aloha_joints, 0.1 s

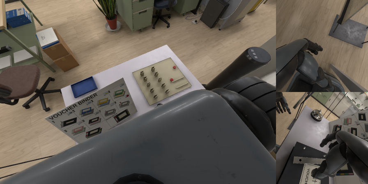R joints -24 46 -46 120 -142 39 135, 153 -27 802, 2 1 -100, 21 98 1, 46, tips 17 3 123, 27 88 124, 6 43 75, -13 40 67. L joints -50 21 -20 48 -135 -18 -58, -86 326 582, 69 -11 -72, 56 -54 62, 96, tips 17 13 122, 29 -106 123, 6 -107 125, -18 -107 121. Torso joints 771. Base. Head -25 66. Camera 104 -25 1502, 37 -17 -91, -42 -91 0
[-0.868, 0.365, -0.343, 0.845, -2.360, -0.317, -1.013, 1.00, 0.017, 0.013, 0.122, 0.029, -0.106, 0.123, 0.006, -0.107, 0.125, -0.018, -0.107, 0.121, -0.423, 0.796, -0.797, 2.098, -2.475, 0.672, 2.362, 0.48, 0.017, 0.003, 0.123, 0.027, 0.088, 0.124, 0.006, 0.043, 0.075, -0.013, 0.040, 0.067, 0.771, 0.000, 0.000, 0.000, -0.437, 1.151]

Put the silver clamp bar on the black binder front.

[-0.868, 0.365, -0.343, 0.845, -2.359, -0.317, -1.013, 1.00, 0.017, 0.013, 0.122, 0.029, -0.106, 0.124, 0.006, -0.107, 0.125, -0.018, -0.107, 0.121, -0.390, 0.809, -0.818, 2.083, -2.436, 0.675, 2.323, 0.35, 0.017, 0.013, 0.109, 0.027, 0.077, 0.109, 0.006, 0.043, 0.075, -0.013, 0.040, 0.066, 0.771, 0.000, 0.000, 0.000, -0.436, 1.151]
